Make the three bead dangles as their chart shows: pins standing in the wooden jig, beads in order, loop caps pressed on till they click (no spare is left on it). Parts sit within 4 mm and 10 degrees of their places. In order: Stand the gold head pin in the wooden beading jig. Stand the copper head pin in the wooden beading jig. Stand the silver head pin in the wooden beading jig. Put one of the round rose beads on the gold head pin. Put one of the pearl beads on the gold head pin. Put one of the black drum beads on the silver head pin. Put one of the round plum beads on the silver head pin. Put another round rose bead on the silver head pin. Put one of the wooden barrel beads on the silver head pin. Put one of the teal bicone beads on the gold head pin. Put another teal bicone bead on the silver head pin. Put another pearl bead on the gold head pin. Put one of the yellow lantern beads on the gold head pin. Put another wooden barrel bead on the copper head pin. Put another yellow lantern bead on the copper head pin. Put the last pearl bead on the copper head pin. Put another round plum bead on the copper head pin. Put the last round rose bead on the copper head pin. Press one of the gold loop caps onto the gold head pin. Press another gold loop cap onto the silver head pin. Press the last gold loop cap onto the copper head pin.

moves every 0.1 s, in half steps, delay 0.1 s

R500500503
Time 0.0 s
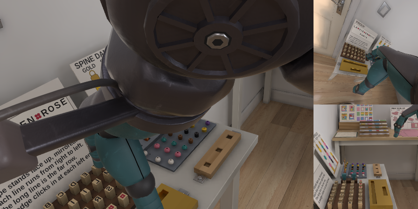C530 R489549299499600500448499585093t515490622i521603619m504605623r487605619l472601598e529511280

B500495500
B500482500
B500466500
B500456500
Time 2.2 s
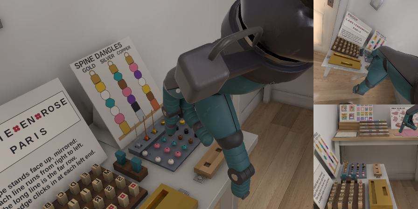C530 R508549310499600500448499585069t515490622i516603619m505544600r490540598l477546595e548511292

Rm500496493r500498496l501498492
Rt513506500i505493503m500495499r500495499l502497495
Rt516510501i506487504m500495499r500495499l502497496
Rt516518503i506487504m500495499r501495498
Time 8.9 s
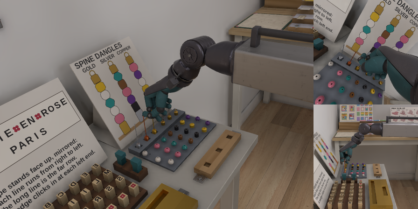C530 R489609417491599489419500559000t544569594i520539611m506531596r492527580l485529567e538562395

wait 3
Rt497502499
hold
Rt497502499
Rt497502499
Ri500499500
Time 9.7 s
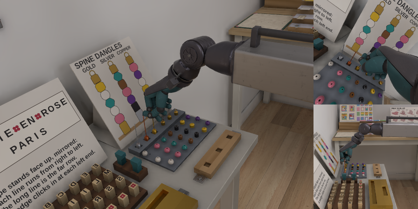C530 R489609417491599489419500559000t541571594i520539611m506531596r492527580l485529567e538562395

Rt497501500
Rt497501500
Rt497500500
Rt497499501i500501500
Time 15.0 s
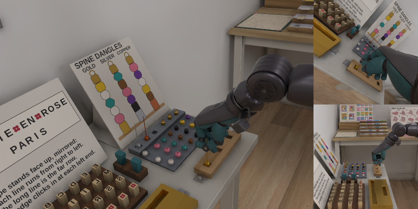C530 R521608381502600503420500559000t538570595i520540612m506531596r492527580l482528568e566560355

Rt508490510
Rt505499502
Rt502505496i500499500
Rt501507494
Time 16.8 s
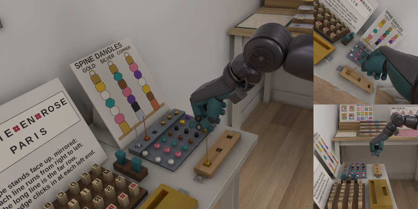C530 R517594386501600501419500559000t545571595i520540612m506531596r492527580l482528568e562549360

R420500567490500507500
R417502569490500507500
R415500570492500509500
R418500571492500509500
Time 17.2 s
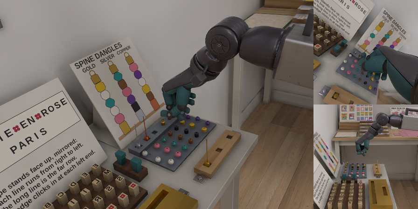C530 R502595397497600495419501559000t545571595i520540612m506531596r492527580l482528568e550549372

R423502564492500509500
R433504557493500508500
R457514539496502505500
R480520520498502504500
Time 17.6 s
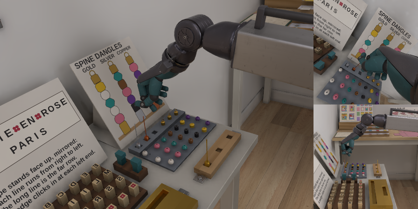C530 R486595410493599489419501559000t545571595i520540612m506531596r492527580l482528568e536549387

R493516508
hold
hold
hold
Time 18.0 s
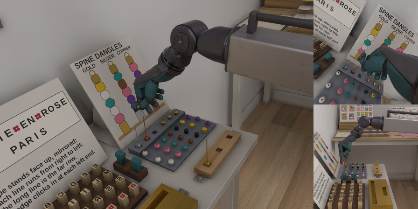C530 R484598411492599489419500559000t545571595i520540612m506531596r492527580l482528568e534552390

hold
R502510499t500498501
R500520497
R502528499
R501530502t500499501
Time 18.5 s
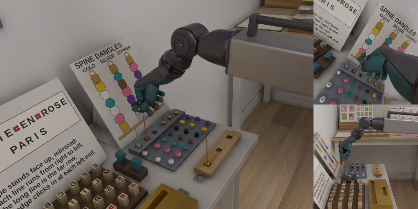C530 R484601410492599489419500559000t545570596i520540612m506531596r492527580l482528568e534555389

R501530502t500499500
R500528500
R500524500
R500518500
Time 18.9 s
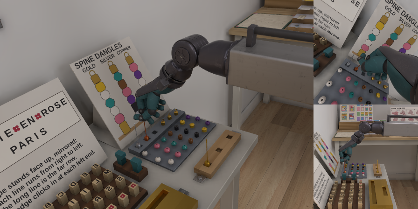C530 R484606410492599489419500559000t545569596i520540612m506531596r492527580l482528568e534559389

R500510500
hold
R501500502
hold
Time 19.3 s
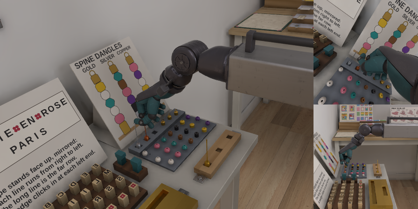C530 R484609410492599489419500559000t545569596i520540612m506531596r492527580l482528568e534561389

Rt496502499
hold
hold
Rt497501500
Rt497501500
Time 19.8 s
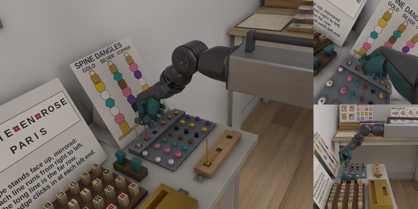C530 R484609410492599489419500559000t541570595i520540612m506531596r492527580l482528568e534561389

Rt497501500
Rt497501500
Ri500501500
Rt497500500
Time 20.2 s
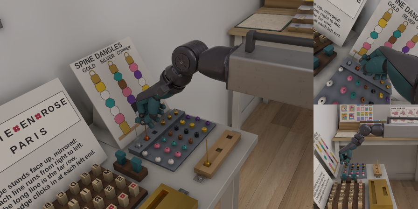C530 R484609410492599489419500559000t539571596i520539612m506531596r492527580l482528568e534561389

hold
Rt498499501
hold
hold
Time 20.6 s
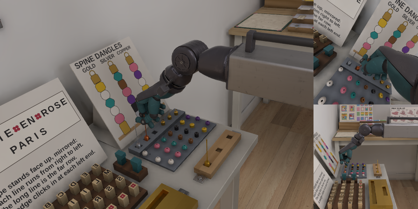C530 R484609410492599489419500559000t537571596i520540612m506531596r492527580l482528568e534561389

R501480502
R501458502
R504446502
R508450501
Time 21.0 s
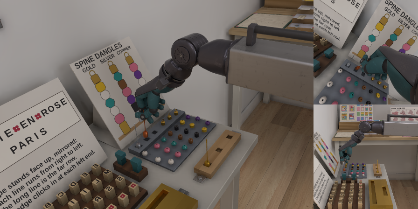C530 R484602410491599489419500559000t537570596i520540612m506531596r492527580l482528568e534556389

R529462499502500499500
R554472495503500498500
R580486493505498496500
R597494493505498496500
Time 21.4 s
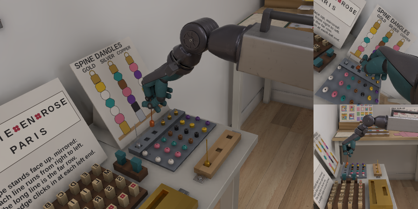C530 R492596409493599491419499559000t537570596i520540612m506531596r492527580l482528568e539551387

R604498492506500495500
R606500491505500494500
R607500490505500494500
R607500493505500494500
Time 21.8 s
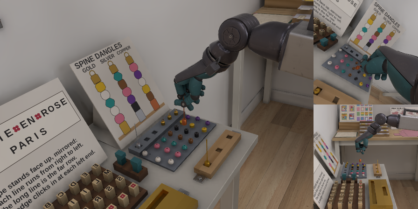C530 R516596407496600496419499559000t537570596i520540612m506531596r492527580l482528568e562550381

R606500491505500494500
R597502493505500494500
R575510494504500495500
R550522497502500496500
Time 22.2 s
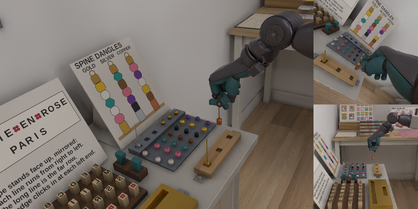C530 R536597405499600500419499559000t537570596i520540612m506531596r492527580l482528568e579551376

R526536501
R510542503
R501528502
hold
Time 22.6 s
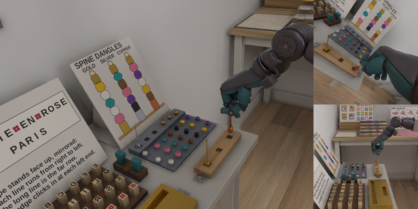C530 R539603405500600500419500559000t537570596i520540612m506531596r492527580l482528568e582556375

hold
hold
R500504500498500501500
R500506500495500504500
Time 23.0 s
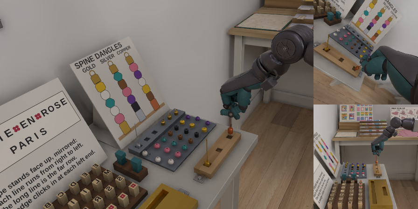C530 R539604405500600500419500559000t537570596i520540612m506531596r492527580l482528568e582557375

R500506500494500505500
R501506502494500505500
R500508500495500504500
R501508502497500502500
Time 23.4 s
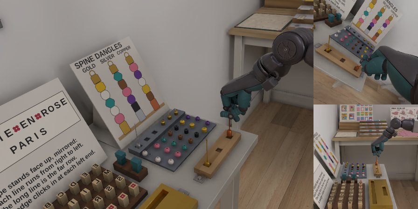C530 R539606405497600496419500559000t537570596i520540612m506531596r492527580l482528568e583558376

R501508502
R501510502
R500512503
R500512503
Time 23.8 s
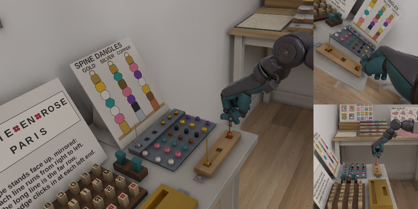C530 R539607404497600495419500559000t537570596i520540612m506531596r492527580l482528568e583560377

hold
R501502502
hold
hold
Rt493505495
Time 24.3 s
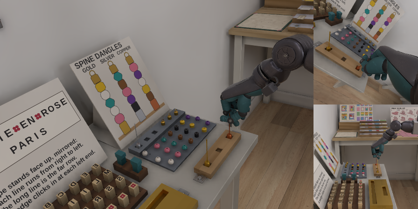C530 R539609404496600495419500559000t537570596i520540612m506531596r492527580l482528568e583561377

hold
Rt494505495
R501500502t496503496
Rt496501497
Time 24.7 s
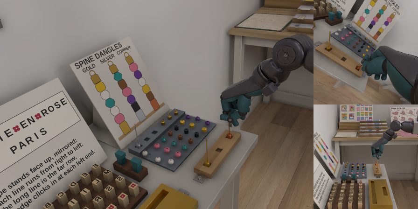C530 R539609404497600495419500559000t534573594i520543613m506531596r492527580l482528568e583561377

Rt497500499
Rt501495507i500501500
Rt510486514i500501500
Rt510482516i500500501
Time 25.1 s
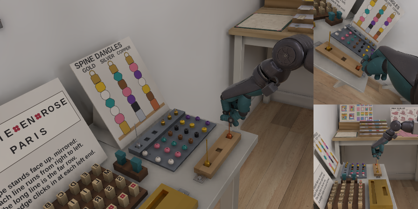C530 R539608404497600495419500559000t537568600i520543613m506531596r492527580l482528568e583561377

Rt512479514
Rt506500499i500499500
Rt502512490i500500499
Rt501514490
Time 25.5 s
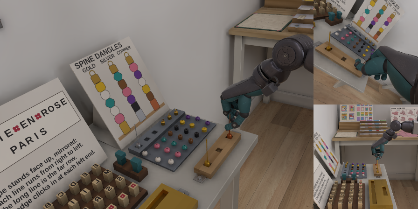C530 R539609404497600495419500559000t547558607i520542613m506531596r492527580l482528568e583561377

Rt498510493
Rt498506496
Rt498504497
Rt498502498
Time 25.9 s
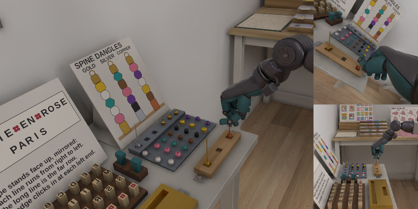C530 R539609404497600495419500559000t546569599i520543613m506531596r492527580l482528568e583561377

Rt499501498
Rt501500498
R501498502
R504486505t501500498
R505470506
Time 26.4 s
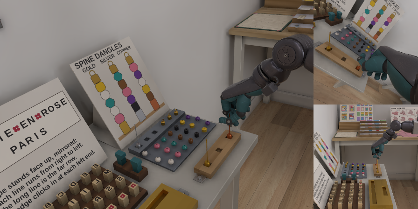C530 R539608404497600495419500559000t546570597i520543613m506531596r492527580l482528568e583561376

R503452508t499501498
R498442504t499501498
R487450502t499501498
R468464501t499501498
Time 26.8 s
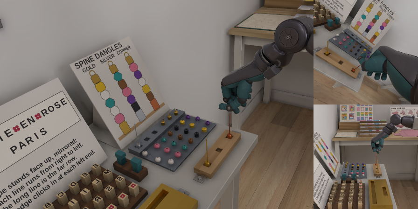C530 R539598405497600496419500559000t545571594i520543613m506531596r492527580l482528568e583554377

R440482503497500502500
R413494500
R398500501497500502500
R393500500497500502500
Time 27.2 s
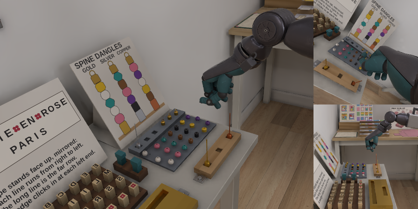C530 R525595405496600494419500559000t544572593i520543613m506531596r492527580l482528568e573549379

R390500500496500505500
R393500500
R393500500498500504500
R392502498496500505500
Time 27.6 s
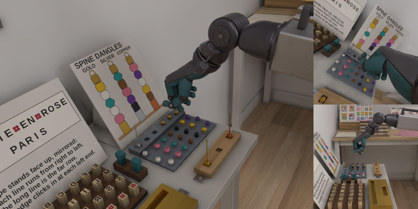C530 R499594404494599492419500559000t544572593i520543613m506531596r492527580l482528568e547549382

R400502500
R411504501498500504500
R441512501
R468520501
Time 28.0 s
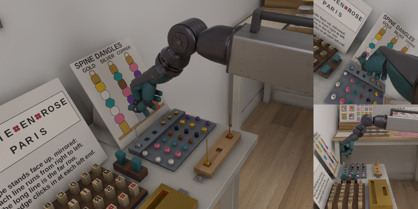C530 R481596404493599490419500559000t544572593i520543613m506531596r492527580l482528568e530550383

R488516501
hold
hold
hold
R503510500498500501500t500498501
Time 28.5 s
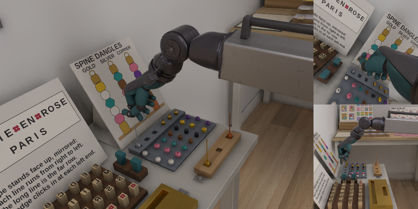C530 R479598404492599490419499559000t544572593i520543613m506531596r492527580l482528568e529552383

R503522500
R503528500
R501530502
R501528502
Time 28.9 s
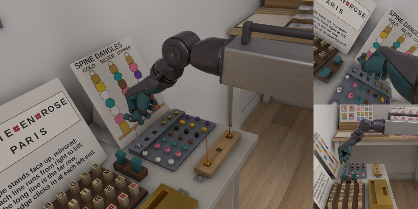C530 R479602403492599489419499559000t544570594i520543613m506531596r492527580l482528568e529557383

R501526502
R500522500
R499518498
R500512500
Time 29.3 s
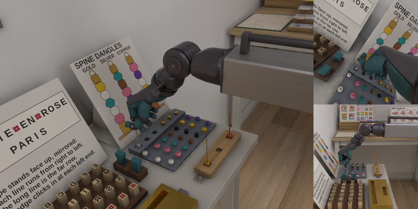C530 R479607403492599489419499559000t544570594i520543613m506531596r492527580l482528568e529560383

hold
hold
hold
Rt497502499
hold
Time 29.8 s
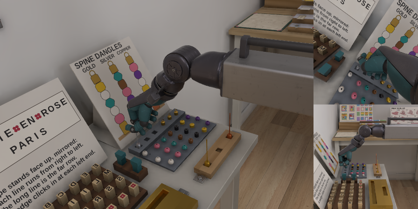C530 R479609403492599489419499559000t544570593i520543613m506531596r492527580l482528568e529562383

Rt497502499
Rt497501500
Rt497501500
Rt497500500
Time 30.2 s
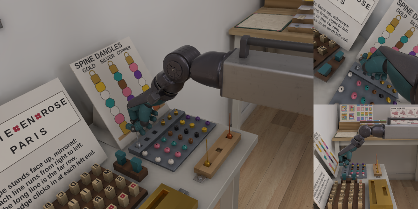C530 R479609403492599489419499559000t540572593i520543613m506531596r492527580l482528568e529562383

Rt497500500
Rt497500500
Rt497500500
hold
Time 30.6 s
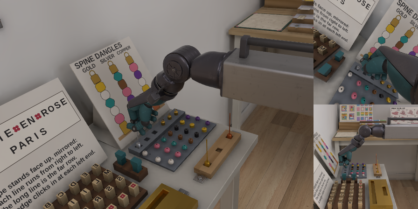C530 R479609403492599489419499559000t536572593i520543613m506531596r492527580l482528568e529562383

Rt497499501
hold
R501496502t497498501
R501478502
